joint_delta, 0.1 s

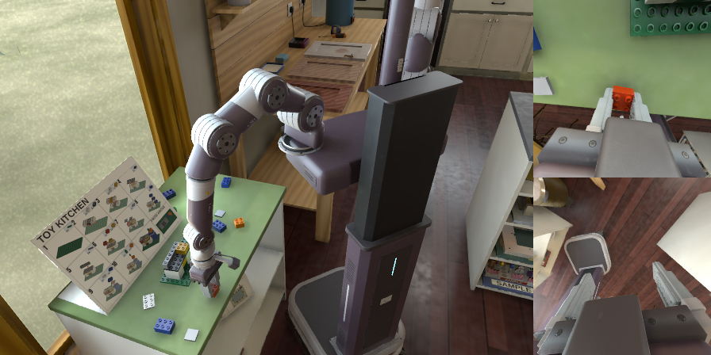R joints 46 12 17 125 0 26 -46, 261 -397 306, 0 0 -100, 0 -100 0, 94. L joints 106 53 47 67 -2 13 -64, -47 544 33, 0 -1 -100, 66 -75 0, 30. Torso joints 818. Base. Camera -754 634 945, 74 -30 -60, -41 -91 -5

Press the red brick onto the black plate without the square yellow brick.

L456467488514505531569470 B500500500
